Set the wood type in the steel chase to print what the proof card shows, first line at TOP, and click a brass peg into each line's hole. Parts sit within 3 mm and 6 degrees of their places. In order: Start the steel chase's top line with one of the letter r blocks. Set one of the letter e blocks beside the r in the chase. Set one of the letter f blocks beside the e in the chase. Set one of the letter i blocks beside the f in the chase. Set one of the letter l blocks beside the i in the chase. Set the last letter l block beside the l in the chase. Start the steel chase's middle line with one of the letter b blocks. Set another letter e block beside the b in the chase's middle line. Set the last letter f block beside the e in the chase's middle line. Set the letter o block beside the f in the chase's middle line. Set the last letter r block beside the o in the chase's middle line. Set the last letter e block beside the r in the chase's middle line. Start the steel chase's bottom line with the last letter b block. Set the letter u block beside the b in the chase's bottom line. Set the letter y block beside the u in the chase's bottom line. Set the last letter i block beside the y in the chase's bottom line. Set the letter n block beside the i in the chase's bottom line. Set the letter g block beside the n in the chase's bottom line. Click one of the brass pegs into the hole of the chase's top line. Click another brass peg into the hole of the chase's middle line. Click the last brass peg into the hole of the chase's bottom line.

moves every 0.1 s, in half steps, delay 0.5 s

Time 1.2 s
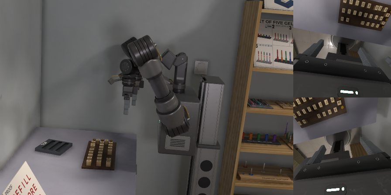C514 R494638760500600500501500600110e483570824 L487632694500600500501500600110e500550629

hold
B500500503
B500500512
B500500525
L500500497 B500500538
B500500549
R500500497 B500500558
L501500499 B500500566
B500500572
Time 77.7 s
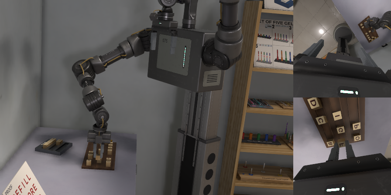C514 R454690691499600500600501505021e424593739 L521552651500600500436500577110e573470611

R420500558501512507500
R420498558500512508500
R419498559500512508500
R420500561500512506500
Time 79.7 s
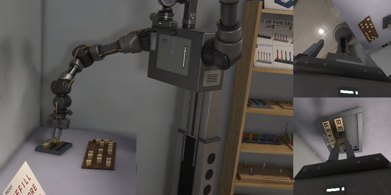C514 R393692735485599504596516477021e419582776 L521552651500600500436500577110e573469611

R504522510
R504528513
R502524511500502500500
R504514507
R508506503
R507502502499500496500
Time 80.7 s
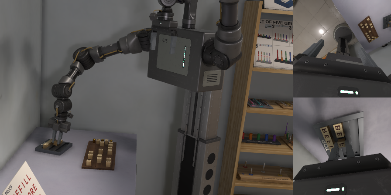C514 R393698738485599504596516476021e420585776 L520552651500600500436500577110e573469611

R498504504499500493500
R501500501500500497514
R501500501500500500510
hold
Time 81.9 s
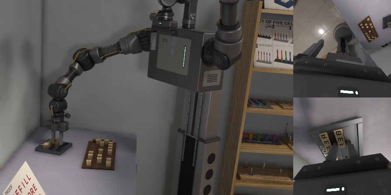C514 R394699741500600500597500476031e420585776 L521552651500600500436500577110e573470611

R596496433499490499500
R597500434501488499500
R597500434501488499500
R597500434500488500500
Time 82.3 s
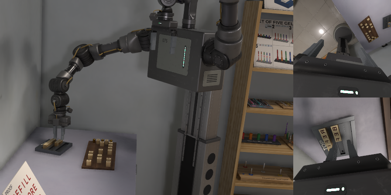C514 R400690736500600500597500477031e419580778 L521552652500600500436500577110e573469611

R596500436500488500500
R597500434500488500500
R596500433499490499500
R596500433500490497500e516526411
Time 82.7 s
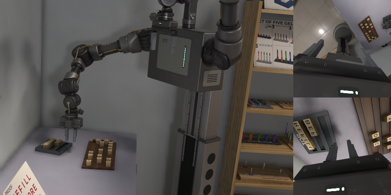C514 R420689722500600500599500483031e419584770 L521552651500600500436500577110e573469611

R594500434501488499500e520526405
R591502437500488500500e528526406
R587504441500488500500
R574510450500490500500
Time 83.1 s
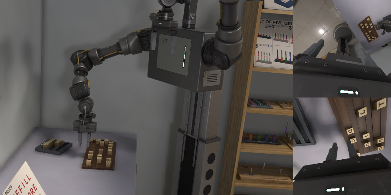C514 R440689709499600500600501492031e421590757 L521552651500600500436500577110e573469611

R551520466500492500500
R530522480
R512518492500498500500
R501510499
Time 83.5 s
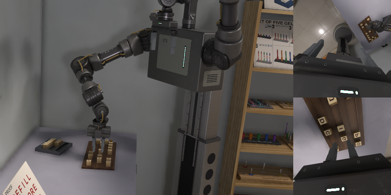C514 R459689695500600500600500500031e426595737 L521552651500600500436500577110e573469611

R499506501
hold
hold
hold
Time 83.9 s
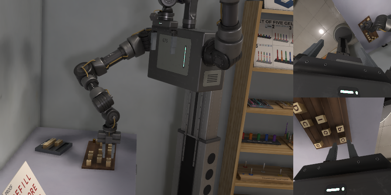C514 R469693689500600500600500505031e431600730 L521552651500600500436500577110e573469611

R500514503
R500528503
R500530503
R500522500
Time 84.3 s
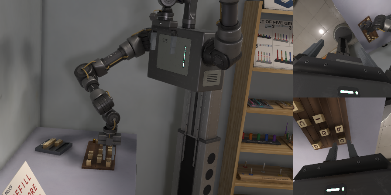C514 R469694689500600500600500505031e431600730 L521552651500600500436500577110e573469611

R500514500
hold
hold
R500500500500500500469
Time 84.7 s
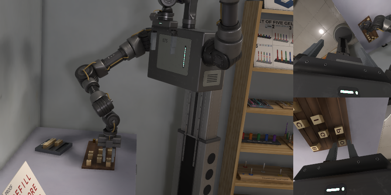C514 R469698689500600500600500505031e432602731 L521552651500600500436500577110e573469611

hold
hold
hold
R500498500
R500486500
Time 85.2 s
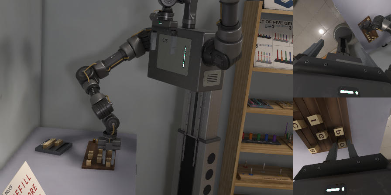C514 R469700689500600500600500505031e433603731 L521552651500600500436500577110e573469611

R499470501
R491450505
R477440513
R447452528500502500500
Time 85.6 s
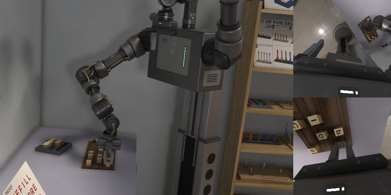C514 R469700689500600500600500505021e433603731 L521552651500600500436500577110e573469611

R418474544500504503500
R403490554501508504500
R400496554500512506500
R400500554500512506500
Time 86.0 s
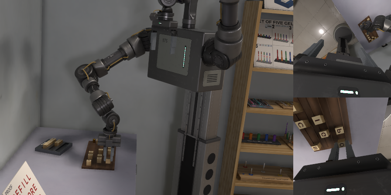C514 R467693690500600500600500505021e429598732 L521552651500600500436500577110e573469611

R399500553500512506500
R399500553501512507500
R400498554500512508500
R402498553498510507500
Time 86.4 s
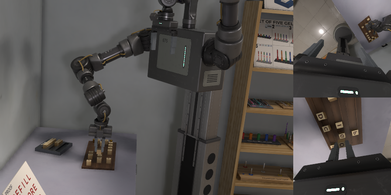C514 R451687699498600500600502501021e422591747 L521552651500600500436500577110e573469611

R399500556500510506500
R400500554501512507500e494476538
R402500553501512507500
R405502550501512507500
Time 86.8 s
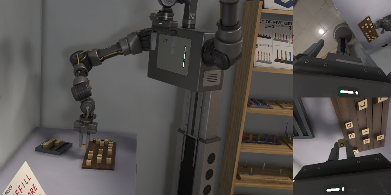C514 R430688710494600501599506492021e419586761 L521552651500600500436500577110e573469611

R412506546501510507500
R432516539501510507500
R457522524
R480520511500504503500
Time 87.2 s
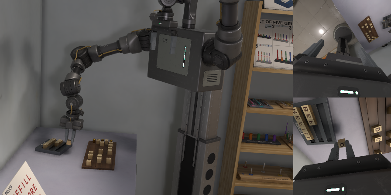C514 R409688721489599502598511484021e418581770 L521552652500600500436500577110e573470611

R494512503
R501506501
R503504500
R501502499
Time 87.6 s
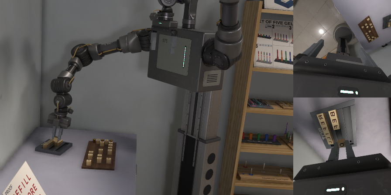C514 R393690731485599503596515477021e418582772 L521552651500600500436500577110e573470611

hold
hold
hold
hold
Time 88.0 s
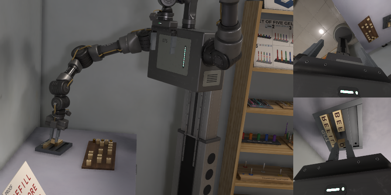C514 R391692731485599503596516476021e419583772 L521552651500600500436500577110e573470611

R503514509
R504526516
R504528516
R503518509
R507510504
R510504502501500499500
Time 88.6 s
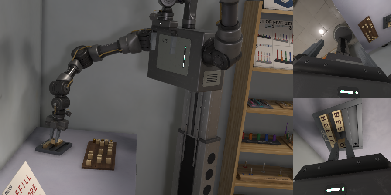C514 R391693731484599503596516476021e419583772 L521552651500600500436500577110e573470611

R507504504499500490500
R503508509495500483500
R501512513494500479500
R501510513495500480500
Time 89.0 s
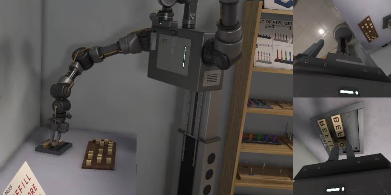C514 R392698734485599503596516476021e420586772 L520552652500600500436500577110e573470611

R501506507498500489500
R499502501499500496514
R500500500501500499510
hold
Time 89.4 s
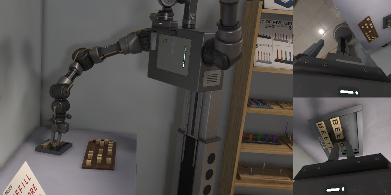C514 R393699735492600502597508476021e420586772 L521552651500600500436500577110e573470611

hold
hold
hold
R500496500
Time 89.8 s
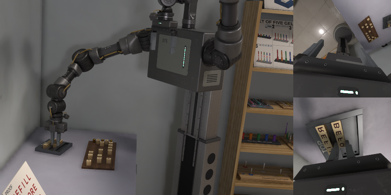C514 R393700736500600500597500476023e420587770 L521552651500600500436500577110e573470611

R500484500
R501470501
R515454508
R535448517500502500500
